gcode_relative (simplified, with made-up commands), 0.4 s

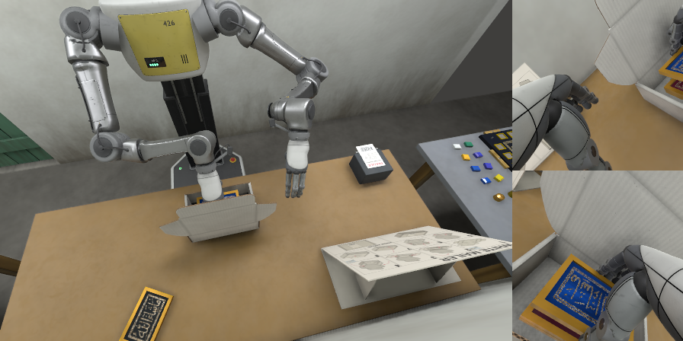R 611 101 91, 2 0 -100, 100 2 2, 93, tips 10 -1 134, 25 109 136, 7 108 136, -11 108 131. L 600 352 162, 9 -2 -100, -97 24 -9, 104, tips 9 10 133, 25 -113 135, 7 -113 135, -11 -113 131. Base. Camera 1005 153 877, -54 11 -83, 20 98 0

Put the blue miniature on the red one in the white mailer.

T1 G91 G1 X-1.2 Y2.4 Z-33.0 A0.0 B0.0 C0.0 S78.1
T1 M100 (thumb) -1.0 -0.1 0.0
